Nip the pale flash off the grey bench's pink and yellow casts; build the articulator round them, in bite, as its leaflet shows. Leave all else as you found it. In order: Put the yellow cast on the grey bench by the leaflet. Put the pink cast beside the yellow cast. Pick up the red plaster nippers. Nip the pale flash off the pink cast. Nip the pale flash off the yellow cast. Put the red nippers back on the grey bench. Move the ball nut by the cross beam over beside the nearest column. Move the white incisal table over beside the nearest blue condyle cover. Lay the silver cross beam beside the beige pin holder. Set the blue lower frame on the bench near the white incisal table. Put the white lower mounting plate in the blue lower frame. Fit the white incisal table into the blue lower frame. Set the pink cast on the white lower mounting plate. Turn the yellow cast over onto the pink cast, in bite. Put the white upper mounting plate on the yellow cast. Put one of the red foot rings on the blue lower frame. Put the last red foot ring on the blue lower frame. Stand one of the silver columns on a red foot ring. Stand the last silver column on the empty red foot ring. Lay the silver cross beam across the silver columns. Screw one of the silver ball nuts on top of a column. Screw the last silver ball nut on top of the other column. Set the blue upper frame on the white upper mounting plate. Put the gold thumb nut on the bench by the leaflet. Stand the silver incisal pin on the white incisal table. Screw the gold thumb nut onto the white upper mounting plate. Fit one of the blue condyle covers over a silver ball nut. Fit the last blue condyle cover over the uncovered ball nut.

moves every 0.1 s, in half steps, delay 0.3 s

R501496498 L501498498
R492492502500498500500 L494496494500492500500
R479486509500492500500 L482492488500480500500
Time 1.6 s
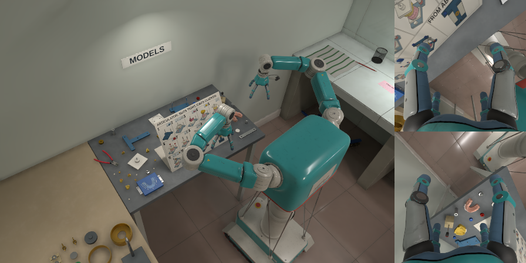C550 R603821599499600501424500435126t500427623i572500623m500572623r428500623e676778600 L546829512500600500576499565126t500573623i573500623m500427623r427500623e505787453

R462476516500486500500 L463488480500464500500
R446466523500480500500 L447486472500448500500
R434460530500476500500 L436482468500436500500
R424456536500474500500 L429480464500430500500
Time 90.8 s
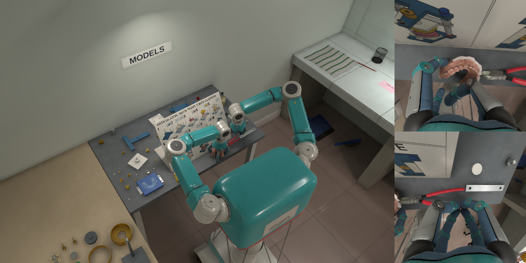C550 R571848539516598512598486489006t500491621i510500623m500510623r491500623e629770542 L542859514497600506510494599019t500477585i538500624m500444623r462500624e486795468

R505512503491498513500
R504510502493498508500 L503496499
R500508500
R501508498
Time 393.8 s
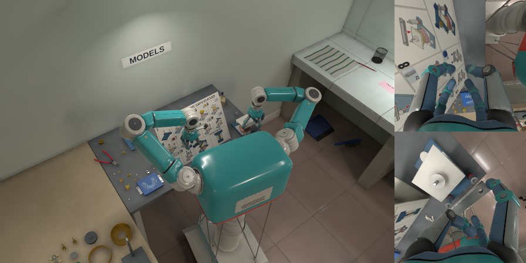C550 R591835549501600499551499414003t500523585i564500623m500540623r431500622e662793556 L503829504500600500594500465029t500522623i521500623m500479623r479500623e441756471

R503524499497500501500
R501526498497498501500
R503524499
R501520498498500499500
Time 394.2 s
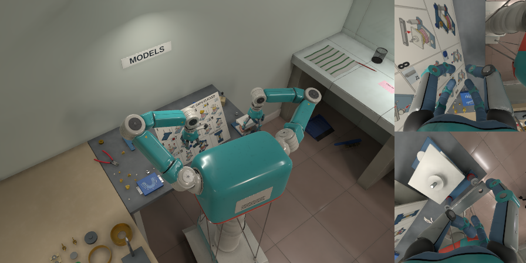C550 R591838549501600498550498414003t500523585i564500623m500540623r431500622e662794556 L503829504500600500594500465029t500522623i521500623m500479623r479500623e441756471

R501514498
R501510498
R501506498
hold
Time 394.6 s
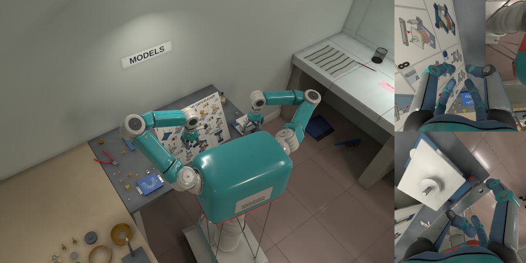C550 R591844549501600497551497414003t500523585i564500623m500540623r431500622e663797556 L503829504500600500594500465029t500522623i521500623m500479623r479500623e441756471

hold
hold
R500502500
R500506500
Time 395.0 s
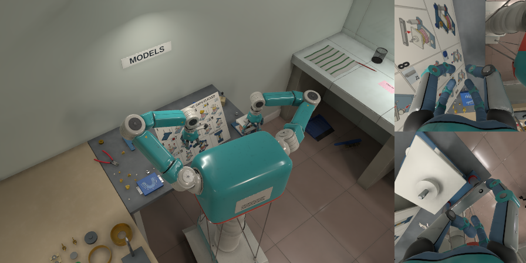C550 R591846549501600496551496414003t500523585i564500623m500540623r431500622e663798556 L503829504500600500594500465029t500522623i521500623m500479623r479500623e441756471

R500508500
R501508498e503500499
R501506498e498496499
R500502500
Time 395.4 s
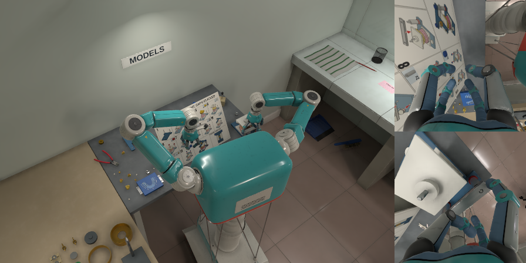C550 R591847549501600496551496414003t500523585i564500623m500540623r431500622e663799556 L503829504500600500594500465029t500522623i521500623m500479623r479500623e441756471

hold
hold
hold
Ri503500501r493500498
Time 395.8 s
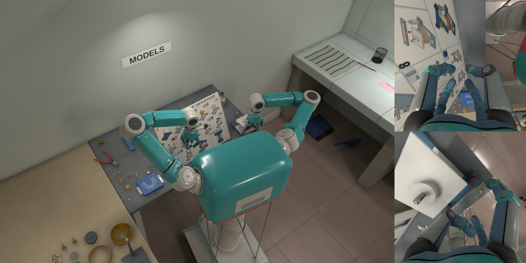C550 R591848549501600497551496414003t500523585i564500623m500540623r431500622e663798556 L503829504500600500594500465029t500522623i521500623m500479623r479500623e441756471

Ri507500499m500499500r490500497
Ri508500499r488500496
Ri508500498r492500497
Ri506500498r497500499
Ri506500498r501500501
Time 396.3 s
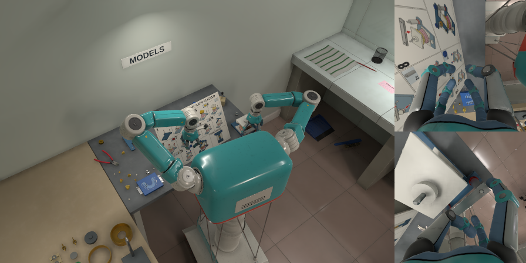C550 R591848549501600497551496414003t500523585i567500623m500540624r427500621e663799556 L503829504500600500594500465029t500522623i521500623m500479623r479500623e441756471

Ri505500499
hold
hold
R501488498
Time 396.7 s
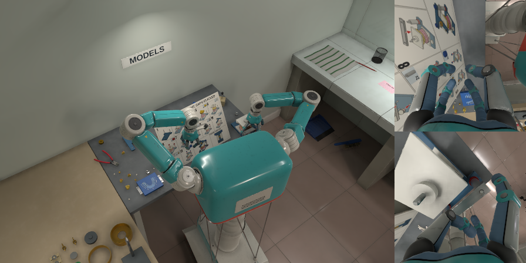C550 R591848549501600496551496414003t500523585i575500621m500540624r420500619e663799556 L503829504500600500594500465029t500522623i521500623m500479623r479500623e441756471

R501478498
R500470500
R500466500
R500468500
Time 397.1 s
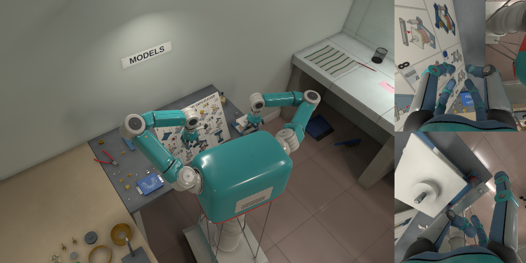C550 R591847549501600496551496414003t500523585i579500620m500540624r421500620e663798556 L503829504500600500594500465029t500522623i521500623m500479623r479500623e441756471

R500474500
R500484500
hold
R501496498
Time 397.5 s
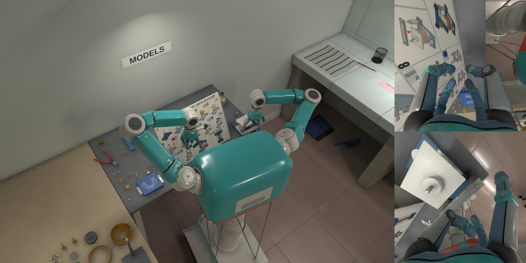C550 R591841549501600497551496414003t500523585i579500620m500540624r421500620e663795556 L503829504500600500594500465029t500522623i521500623m500479623r479500623e441756471

hold
R500496500t500491515i490500503m500495500r511500504
R498482504t500463535i482500502m500488499r519500503
R495468509t500455535i484500502m500487500
R487462529502498501500i487500501m500488500r513500501
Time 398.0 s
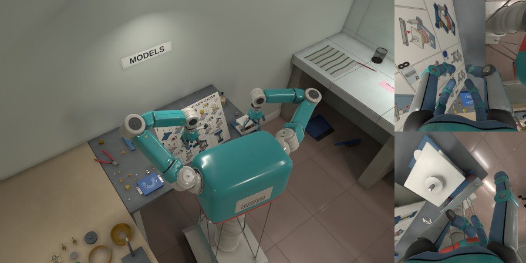C550 R591840549501600496551496414003t500523585i579500620m500540624r421500620e663794556 L503829504500600500594500465029t500522623i521500623m500479623r479500623e441756471

R479464552i488500500m500495500r512500500
R471476571502498501500t500479503i488500500m500495500r512500500
R465492581502496501500t500470500i489500500r511500500
R465506586t500482499i488500500r512500500
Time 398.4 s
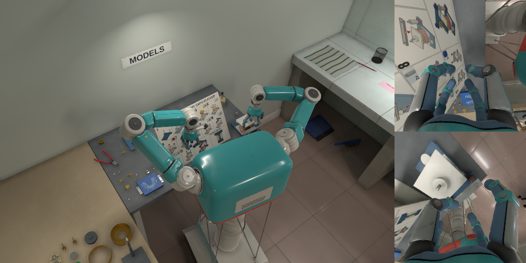C550 R590834552501600497551497414032t500483621i561500623m500528623r440500623e661793557 L503829504500600500594500465029t500522623i521500623m500479623r479500623e441756471

R465518586502498501500t500502499i488500500r512500500
R465530581t500512500i488500500r512500500
R469540574502498501500t500512500i488500500r512500500
R476544562504498502500t500513500i488500500r512500500
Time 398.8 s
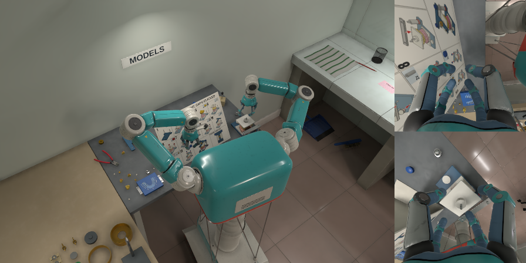C550 R582832570501600498553498415054t500456624i547500623m500523623r453500623e653795561 L503829504500600500594500465029t500522623i521500623m500479623r479500623e441756471

R483546545504498500500t500506500i487500500r512500500
R488540526t500506500i494500500r505500500
R493532512502498501500t500504500i494500500r506500500
R498518504t500504499i496500499m500496499r504500499
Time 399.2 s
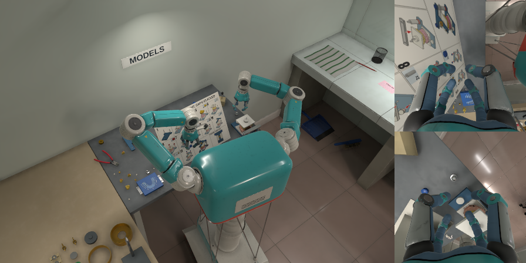C550 R575841586500600498554499416040t500470624i533500623m500523623r467500623e644800565 L503829504500600500594500465029t500522623i521500623m500479623r479500623e441756471

R500510500t500508497i488500496m500489496r512500496e503500499
Rt500500499i498500500m500501500r502500500
R501498498t500498501
hold
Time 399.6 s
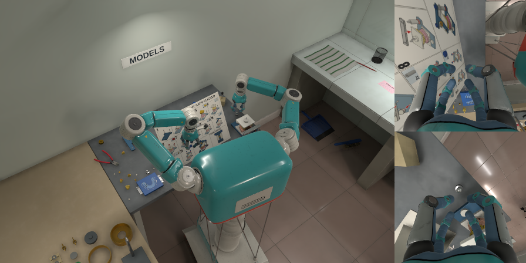C550 R574848590500600500555500417032t500477623i525500623m500522623r475500623e641804565 L503829504500600500594500465029t500522623i521500623m500479623r479500623e441756471

hold
hold
R501508503
R500520509
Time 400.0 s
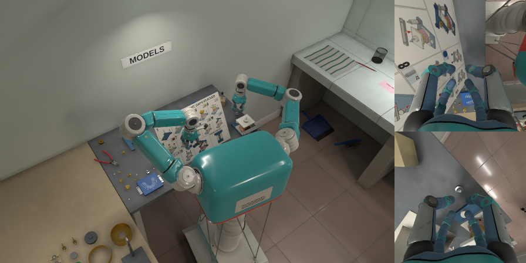C550 R574849590500600500555500417032t500477623i522500623m500522623r478500623e642804565 L503829504500600500594500465029t500522623i521500623m500479623r479500623e441756471

R501530512
R501534512
R501538507
R503538504
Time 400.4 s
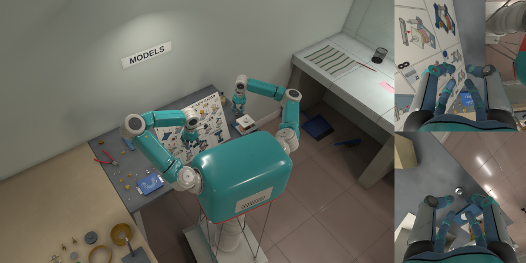C550 R574851591500600500555500417033t500476623i523500623m500523623r477500623e641805565 L503829504500600500594500465029t500522623i521500623m500479623r479500623e441756471

R502530501
R500522500
R501516498
R501510498
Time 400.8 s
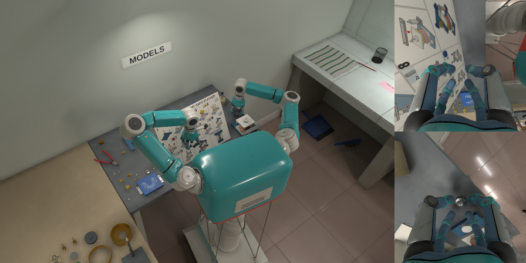C550 R574860593500600500555500417033t500476623i523500623m500523623r477500623e641809565 L503829504500600500594500465029t500522623i521500623m500479623r479500623e441756471

hold
hold
Ri501500500r499500500
hold
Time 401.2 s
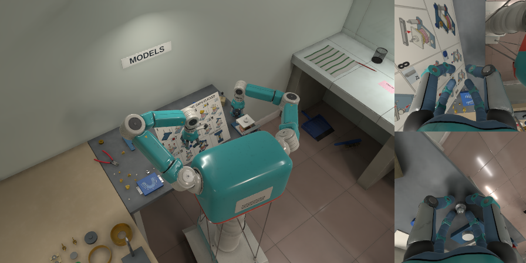C550 R574864594500600500555500417033t500477623i523500623m500523623r477500623e641811565 L503829504500600500594500465029t500522623i521500623m500479623r479500623e441756471

Rt500504500i496500500m500496500r504500500
Rt500505500m500495500
Ri495500500r505500500
R502506496t500505500i495500500m500495500r505500500
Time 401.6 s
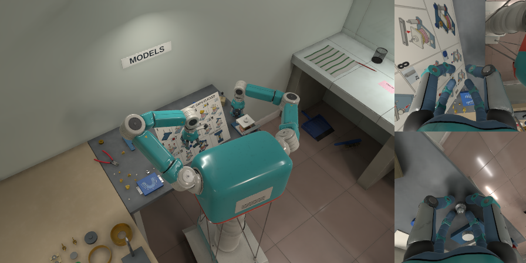C550 R574864594500600500555501417033t500477623i523500623m500523623r477500623e641811565 L503829504500600500594500465029t500522623i521500623m500479623r479500623e441756471

Rt500505500i495500500m500495500r505500500
Rt500505500i495500500m500495500r505500500
Rt500506500i495500500m500495500r505500500
Rt500506500i499500500m500494500r505500500
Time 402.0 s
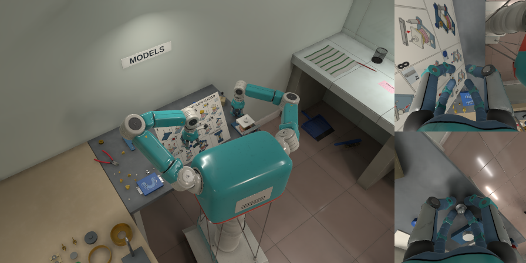C550 R573863594499600501555501417024t500481623i518500623m500519623r482500623e641811565 L503829504500600500594500465029t500522623i521500623m500479623r479500623e441756471

Rt500502499i497500499m500497499r502500499
Rt500504497i492500496m500492496r508500496
Rt500508495i486500493m500487493r512500493
hold
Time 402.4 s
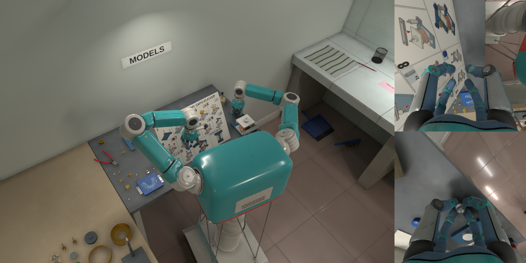C550 R573863594499600501555501417017t500486624i515500624m500516624r485500624e641811565 L503829504500600500594500465029t500522623i521500623m500479623r479500623e441756471

Ri488500494
hold
hold
R501488498
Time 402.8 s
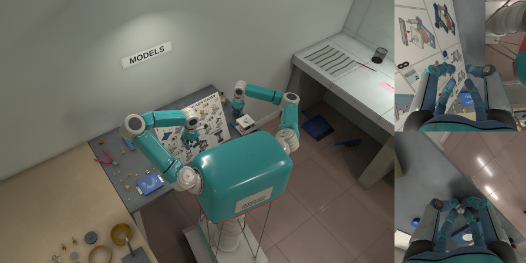C550 R573864594500600500555500417015t500486623i515500623m500514623r486500623e641811565 L503829504500600500594500465029t500522623i521500623m500479623r479500623e441756471

R502470496
R505442491
R512426482
R522420467
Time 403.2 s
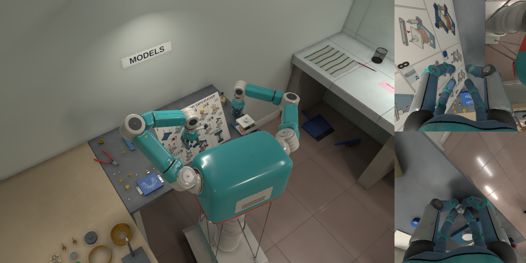C550 R574863593500600500555500417015t500486623i514500623m500514623r486500623e641811565 L503829504500600500594500465029t500522623i521500623m500479623r479500623e441756471

R532420454500502500500
R540428442
R544438435500502500500e553458478
R550450429500502500500e557462474
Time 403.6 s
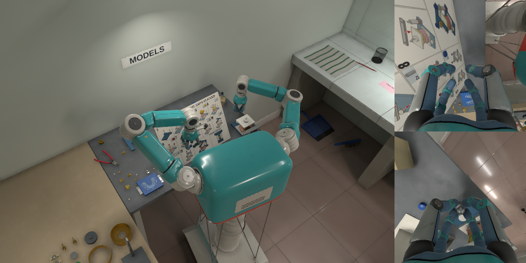C550 R576849590500600500555500417015t500486623i514500623m500514623r486500623e644804564 L503829504500600500594500465029t500522623i521500623m500479623r479500623e441756471

R551458426
R553470422498502499500
R553480422
R547498430500502500500
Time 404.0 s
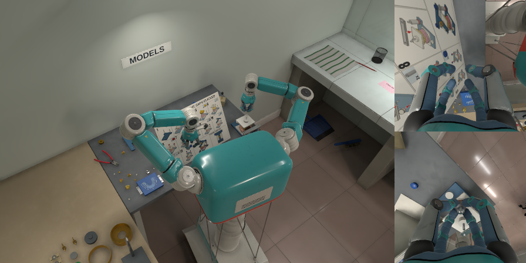C550 R586836576500600501554501416015t500486623i514500623m500514623r486500623e656795560 L503829504500600500594500465029t500522623i521500623m500479623r479500623e441756471

R538514443
R524524463
R515526481
R507518492
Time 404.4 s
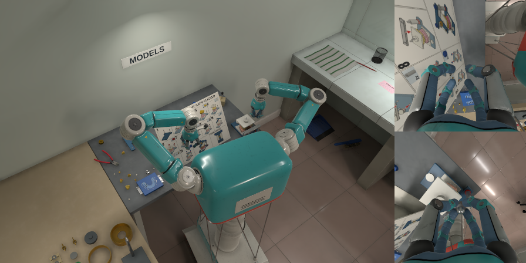C550 R597833560500600501553501415015t500486623i514500623m500514623r486500623e668790551 L503829504500600500594500465029t500522623i521500623m500479623r479500623e441757471

R502510496
R500504500500502500500
R500500500
R500498500500500500500
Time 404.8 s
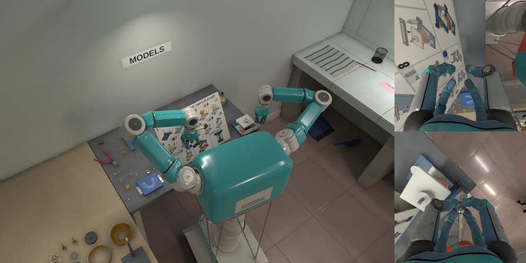C550 R601838555500600500553501415015t500486623i514500623m500514623r486500623e673790547 L503829504500600500594500465029t500522623i521500623m500479623r479500623e441757471

hold
hold
R503504499
R504512500
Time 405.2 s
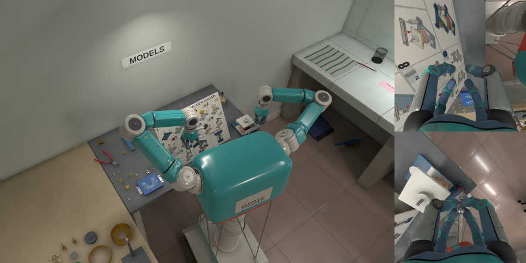C550 R601839555500600500552500415015t500486623i514500623m500514623r486500623e673791547 L503829504500600500594500465029t500522623i521500623m500479623r479500623e441757471

R505516498
R504518497
R501518498
R500514500
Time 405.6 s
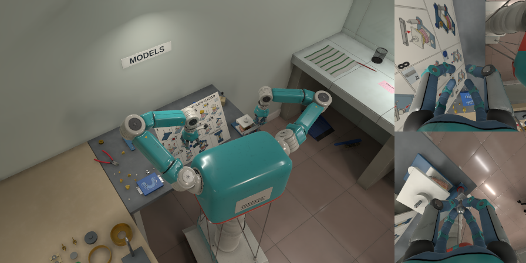C550 R601840555500600500552500415015t500486623i514500623m500514623r486500623e673791547 L503829504500600500594500465029t500522623i521500623m500479623r479500623e441757471

R500508500
R501504498
R501502498
hold
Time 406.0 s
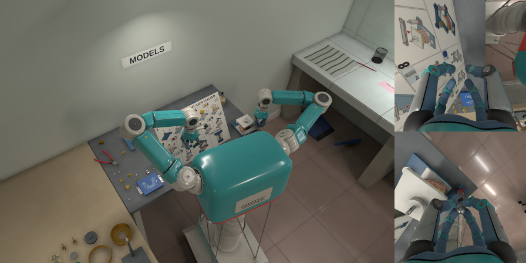C550 R601844555500600500552500415015t500486623i514500623m500514623r486500623e674793547 L503829504500600500594500465029t500522623i521500623m500479623r479500623e441757471

hold
R501500498500546500500t500512494i482500490m501482490r517500491
R500500500501592498500t500516491i476500485m501477485r522500486
R500500500501610498500m501477485r523500486e496494503
R501498498500612500500m501477485
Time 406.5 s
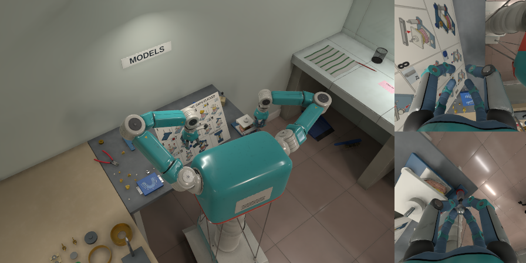C550 R601845555499600500552501415015t500486623i514500623m500514623r486500623e674793547 L503829504500600500594500465029t500522623i521500623m500479623r479500623e441757471

R501498498500614500500m501477486
R501500498500612500500m501477486
R501498498503610499500
R501498498503610499500
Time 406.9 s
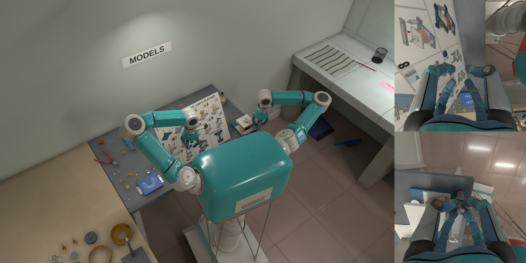C550 R601845555500600500481500402013t500487623i514500623m500514622r487500622e674792547 L503829504500600500594500465029t500522623i521500623m500479623r479500623e441756471

R500500500500612500500
R500500500500612500500
R501498498502612501500e499492497
R500500500503610499500
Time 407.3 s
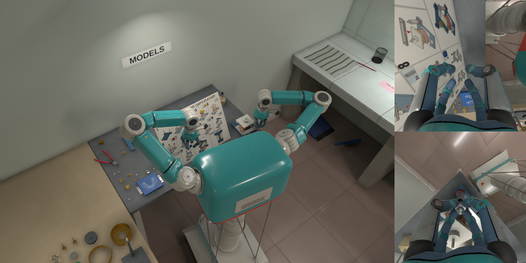C550 R601845555500600500414501448013t500487623i514500623m500514622r487500622e674791547 L503829504500600500594500465029t500522623i521500623m500479623r479500623e441756471

R500500500501610498500
R500498500500612500500
R500500500502612501500
R500500500503612499500
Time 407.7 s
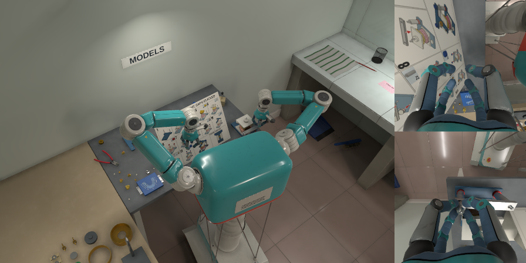C550 R601845555500600500404500529013t500487623i514500623m500514622r487500622e674790547 L503829504500600500594500465029t500522623i521500623m500479623r479500623e441756471

R500498500503610499500m501478486
R500500500502610501500e499490497
R500500500502612501500
R500498500502612501500
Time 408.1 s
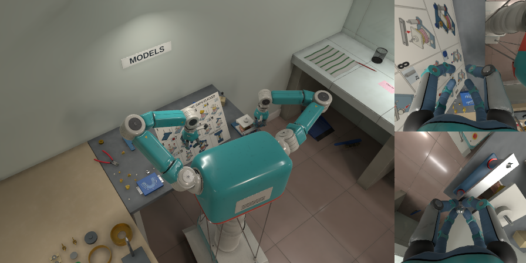C550 R601845555500600500457500590013t500487623i514500623m500514622r487500622e674790547 L503829504500600500594500465029t500522623i521500623m500479623r479500623e441756471

R500500500501612498500m501478486
R500500500501610498500m501478486
R500500500503610499500m501478487
R500500500502604501500m501478486
